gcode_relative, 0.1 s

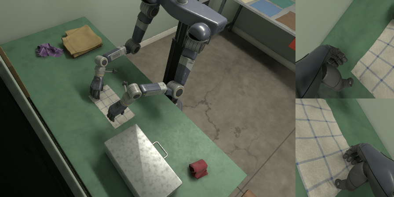R 577 -95 815, 0 0 -100, 78 62 0, 59, tips 15 9 124, 21 85 125, 4 82 125, -13 81 122, -28 83 109. L 611 168 913, -8 3 -100, -94 33 8, 45, tips 14 -17 124, 21 -77 125, 4 -77 125, -13 -77 122, -28 -79 110. Base. Camera 986 754 2041, -43 -41 -80, -77 63 10

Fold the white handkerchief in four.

T1 G91 G1 X0.0 Y0.0 Z0.0 A0.0 B0.0 C0.0 S46.0
T1 M100 (thumb) 0.5 7.2 -0.9
T1 M100 (index) 0.0 -4.7 0.0
T1 M100 (middle) 0.0 -2.5 -0.4
